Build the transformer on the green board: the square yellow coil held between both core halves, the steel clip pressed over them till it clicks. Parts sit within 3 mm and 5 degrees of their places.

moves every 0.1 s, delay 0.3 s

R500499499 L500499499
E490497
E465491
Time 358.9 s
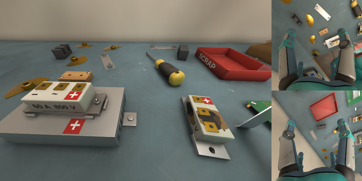C543 R555466333500600500404500472126t500427623i572500623m500572623r428500623e613427293 L455471301500600499596500528126t500573623i573500623m500427623r427500623e397429259 E484543

E432482
E403474
E390470
E396472
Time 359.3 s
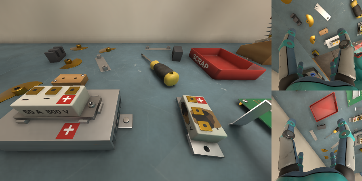C542 R547467337500600499407500465126t500427623i572500623m500572623r428500623e608427301 L449471297500600499594500535126t500573623i573500623m500427623r427500623e395429251 E479542

E422479
hold
hold
hold
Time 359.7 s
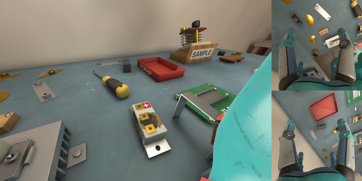C535 R496469346500600500431500428126t500427623i572500623m500572623r428500623e567430339 L425474268500600499570500571126t500573623i573500623m500427623r427500623e395432203 E454535

hold
hold
hold
hold
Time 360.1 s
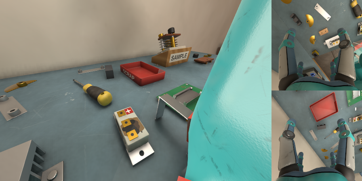C533 R483470344500600500439500421126t500427623i572500623m500572623r428500623e554430345 L421475260501600500562500579126t500573623i573500623m500427623r427500623e398432192 E448533

E506499
E528497
E560494
E594490
E619488
E631487
E627487
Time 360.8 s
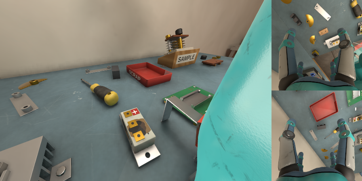C533 R495470345500600500431500427126t500427623i572500623m500572623r428500623e565430339 L424475267500600499569500572126t500573623i573500623m500427623r427500623e395433201 E454532

E606489
E573493
hold
R500498499
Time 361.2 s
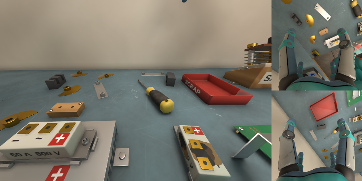C530 R554471332500600499404500471126t500427623i572500623m500572623r428500623e612432292 L454476299500600499596500528126t500573623i573500623m500427623r427500623e396434257 E483529

hold
hold
hold
hold
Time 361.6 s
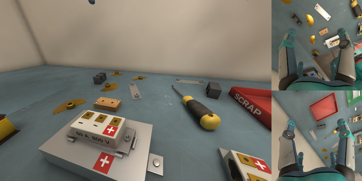C528 R578472315500600499400500495126t500427623i572500623m500572623r428500623e625432262 L473477308500600499600500504126t500573623i573500623m500427623r427500623e407434281 E498528

L500500500500499500500t500499500i499500500m500501500r501500500
L498506505500493500500t500491500i491500500m500509500r509500500
L496514511500486500500t500488500i488500500m500512500r512500500
L493523519500477500500t500489500i489500500m500511500r511500500
L491530525501470500500t500492500i489500500m500511500r511500500
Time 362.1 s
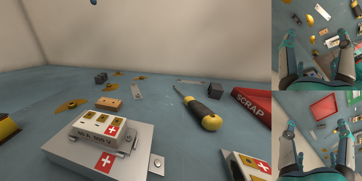C528 R579472315500600499400500496126t500427623i572500623m500572623r428500623e625432261 L474477309500600499600500505126t500572623i572500623m500428623r428500623e407434282 E498528

L490534528501466500500t500494500i489500500m500511500r511500500
L490535529500465500500t500495500i489500500m500511500r511500500
L490535529500465500500t500495500i490500500m500510500r510500500
L490535529501466500500t500494500i496500500m500504500r504500500
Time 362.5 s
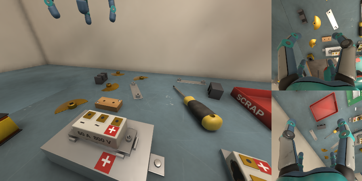C528 R579472315500600499400500496126t500427623i572500623m500572623r428500623e625432261 L471488318500600500591500541101t500558624i557500624m500443624r443500624e407438284 E498528

L489537529501465500500t500492500i496500500m500504500r504500500
L489538528501465500500t500499500i494500499m500506499r506500499
L490540526501468500500t500485499i472500494m500528494r528500494
L492539523501472500500t500498500i499500500m500501500r501500500
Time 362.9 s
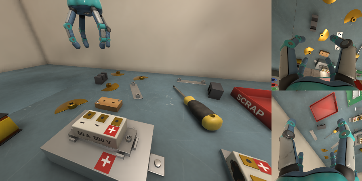C528 R579472315500600499400500496126t500427623i572500623m500572623r428500623e625432261 L466504331500600499559500581085t500551624i547500624m500453624r453500624e408446287 E498528

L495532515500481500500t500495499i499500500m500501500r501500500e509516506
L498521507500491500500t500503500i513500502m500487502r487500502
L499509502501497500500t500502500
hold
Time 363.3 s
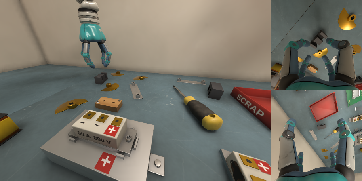C528 R579472315500600499400500496126t500427623i572500623m500572623r428500623e625432261 L462522342500600499518501598064t500542623i535500622m500465622r465500622e411455291 E498528

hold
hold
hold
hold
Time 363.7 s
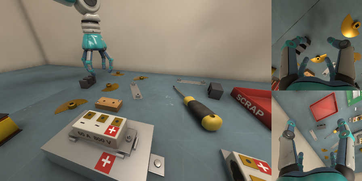C528 R579472315500600499400500496126t500427623i572500623m500572623r428500623e625432261 L462526343500600500513500599075t500544623i544500623m500456623r456500623e412458292 E498528

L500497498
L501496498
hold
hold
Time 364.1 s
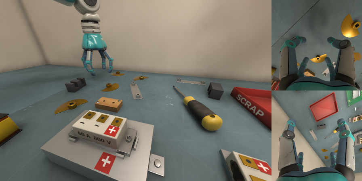C528 R579472315500600499400500496126t500427623i572500623m500572623r428500623e625432261 L462526343500600500513500599076t500545623i544500623m500456623r456500623e412458291 E498528

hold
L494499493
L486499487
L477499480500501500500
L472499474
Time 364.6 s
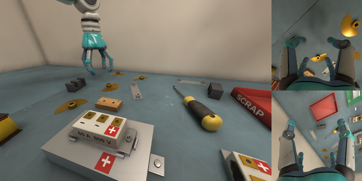C528 R579472315500600499400500496126t500427623i572500623m500572623r428500623e625432261 L462525343500600500513500599076t500545623i544500623m500456623r456500623e412458291 E498528

L471499472500501500500
L472498474
L479498480500501500500
L487499487
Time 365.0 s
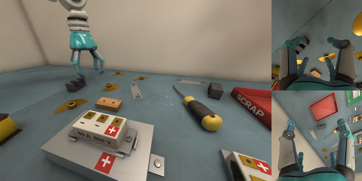C528 R579472315500600499400500496126t500427623i572500623m500572623r428500623e625432261 L454525335500600500514500599076t500545623i544500623m500456623r456500623e401455287 E498528

L494499494
hold
hold
hold
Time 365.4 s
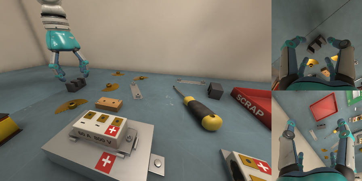C528 R579472315500600499400500496126t500427623i572500623m500572623r428500623e625432261 L445525327500600501515499599076t500545623i544500623m500456623r456500623e391453281 E498528

L502507499
L504515500499501500500t500496500i496500500m500504500r504500500
L503517500t500488500i488500500m500512500r512500500
L501514500500500500500t500488500i488500500m500512500r512500500
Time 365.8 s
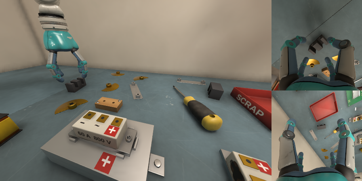C528 R579472315500600499400500496126t500427623i572500623m500572623r428500623e625432261 L444526327500600500515500599076t500545623i544500623m500456623r456500623e390453281 E498528

L500507499t500495499i493500499m500507499r507500499
Lt500483494i476500491m500526491r524500491
Lt500468484i459500475m500545474r541500475
Lt500459476i456500465m500553461r544500465
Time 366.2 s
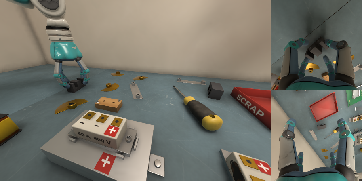C528 R579472315500600499400500496126t500427623i572500623m500572623r428500623e625432261 L445532327500600500516500599062t500537624i535500623m500462624r465500623e391457282 E498528

Lt500462479i471500479m500551465r527500481
Lt500465482i474500484m500548470r523500486
L500497499t500468485i477500487m500545474r520500489
L501489499t500469486i479500488m500544476r519500489
L502478500t500471487i480500489m500542478r517500490
L507463499t500472488i481500490m500541479r516500491
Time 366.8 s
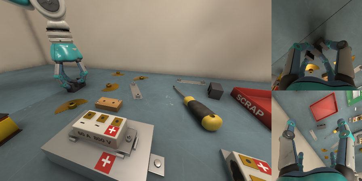C528 R579472315500600499400500496126t500427623i572500623m500572623r428500623e625432261 L445533327500600500516500599058t500535622i518500617m500464622r484500616e391457283 E498528

L514454499t500473488i482500490m500540480r515500491
L522452498t500473489i483500491m500539481r514500492e515476501
L529455498t500474489m500538482r513500493e521478504
L533461498e525481506
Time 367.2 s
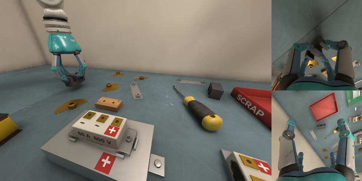C528 R579472315500600499400500496126t500427623i572500623m500572623r428500623e625432261 L446525327500600500516500599058t500535622i518500618m500464623r484500617e392454282 E498528

L533468498t500474490i484500492
L527476499
L518484499
L508492499
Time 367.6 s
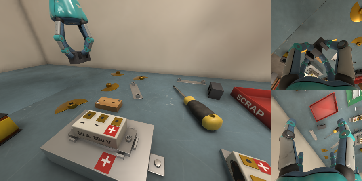C528 R579472315500600499400500496126t500427623i572500623m500572623r428500623e625432261 L457506326500600499516501599058t500535622i519500618m500464623r484500617e399444283 E498528

L502496499
hold
hold
hold
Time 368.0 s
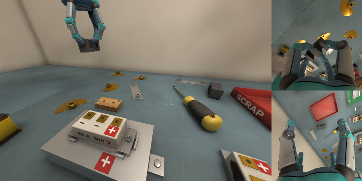C528 R579472315500600499400500496126t500427623i572500623m500572623r428500623e625432261 L466500326500600499516501599058t500535622i519500618m500464623r484500617e406441285 E498528

hold
L500499499
L500499499
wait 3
B493500500
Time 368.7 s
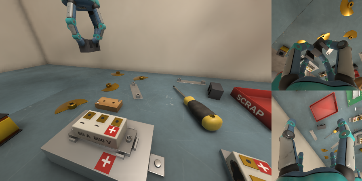C528 R579472315500600499400500496126t500427623i572500623m500572623r428500623e625432261 L466500326500600499516501599058t500535622i519500618m500464623r484500617e406441285 E498528

B481500500
B469500500
B458500500
B448500500
B442500500
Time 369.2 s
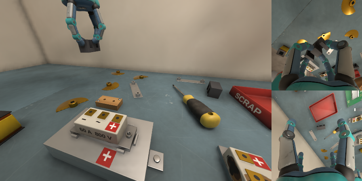C529 R579472315500600499400500496126t500427623i572500623m500572623r428500623e625432260 L466501326500600499516501599058t500536622i519500618m500464623r484500617e406441284 E498528

B438500500
B437500500
B438500500
B444500500
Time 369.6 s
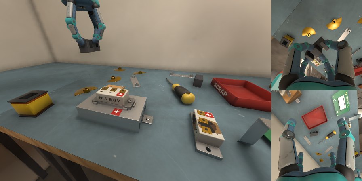C528 R579472315500600499400500496126t500427623i572500623m500572623r428500623e625432261 L466500326500600499516501599058t500536622i519500618m500464623r484500617e406441284 E498528

B452500500
B462500500
B473500500
B487500499
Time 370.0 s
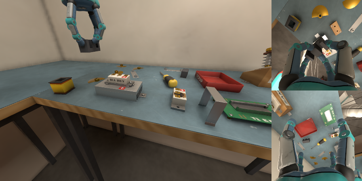C528 R579472315500600500400500496126t500427623i572500623m500572623r428500623e625432262 L466500326500600500516500599058t500535622i519500618m500464623r484500617e406442285 E498528

B497500495
B500500485
B500500472
R502497495 B500499460
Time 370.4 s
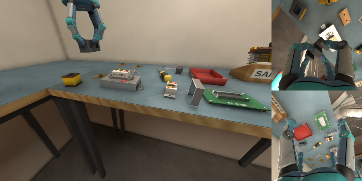C528 R579472315500600500400500496126t500427623i572500623m500572623r428500623e625432262 L466500326500600500516500599058t500535622i519500618m500464623r484500617e406442286 E498528

R502498496 L502497497 B501498451
L501499501 B501496441
R501500501 B501495433
B501493428
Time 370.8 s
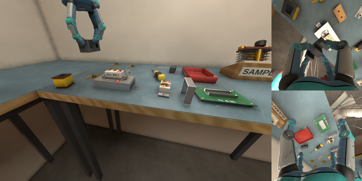C528 R579472315500600500400500496126t500427623i572500623m500572623r428500623e625432261 L466500326500600500516500599058t500535622i519500618m500464623r484500617e406442285 E498528

B500491428
L501499500 B500488428
B500486425
R501499499 L501498500 B500483429
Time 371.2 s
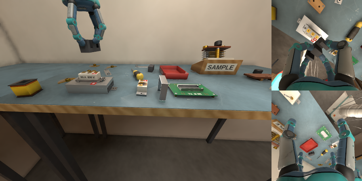C528 R579472315500600500400500496126t500427623i572500623m500572623r428500623e625432261 L466500326500600499516501599058t500535622i519500618m500464623r484500617e406442285 E498528

B499480437
B499477442
Lt500475490i485499491r513499493 B500475444
R501499500 L501498499i485499491r513499493 B502473452
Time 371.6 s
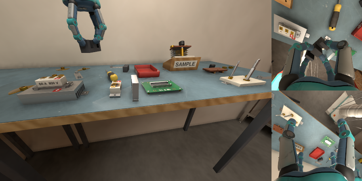C528 R579472315500600500400500496126t500427623i572500623m500572623r428500623e625432261 L466500326500600499516501599058t500535622i519500618m500464623r484500617e406442285 E498528

Li484499491r513499493 B503472464
R499499501 Lt500474489i484499491r514499492 B503470479
L498498499i483499491m500539481r514499492
Li483499491r515499492
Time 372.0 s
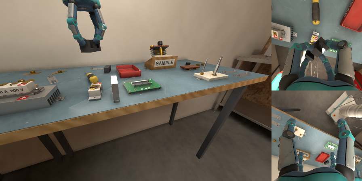C528 R579472315500600500400500496126t500427623i572500623m500572623r428500623e625432261 L466500326500600499516501599058t500536622i519500618m500464623r484500617e406442285 E498528

hold
R500498499 L500498499t500473490i483499491r515499492
Li483499491r515499492
Li483499491r515499492
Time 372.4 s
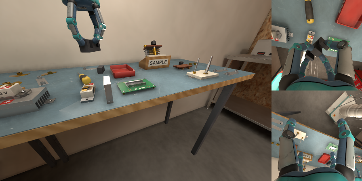C528 R579472315500600499400500496126t500427623i572500623m500572623r428500623e626432261 L466500326500600499516501599058t500536622i519500618m500464623r484500617e406441285 E498528

Li484499491r514499492
Lt500474490i484499492r514499492
Li484499492m500538482r514499492
Li484499492r514499492
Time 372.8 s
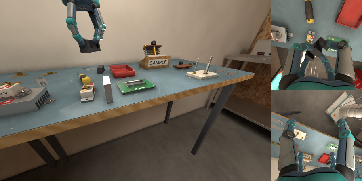C528 R579472315500600499400500496126t500427623i572500623m500572623r428500623e625432261 L466500326500600499516501599058t500536622i519500618m500464623r484500617e406441285 E498528

L501498499500501500500i484499491r514499492 B500500500
L507501500500506500500i484499491r514499492
L516504498500513500500i484499491r514499492
R499499500 L523508502500520500500i484499492r514499492
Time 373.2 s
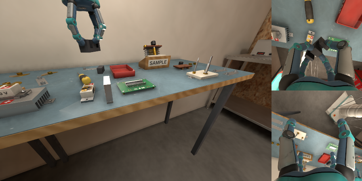C528 R579472315500600499400500496126t500427623i572500623m500572623r428500623e625432261 L466500326500600499516501599059t500536622i519500618m500464623r484500617e406441285 E498528

R497500503500499500500 L529513505500526500500i484499492r514499492
L535514503501531500500i484499492r514499492
R501497496 L539514501501533500500i484499491r514499492
R502498497500501500500 L539517503500532500500i484499491r514499492
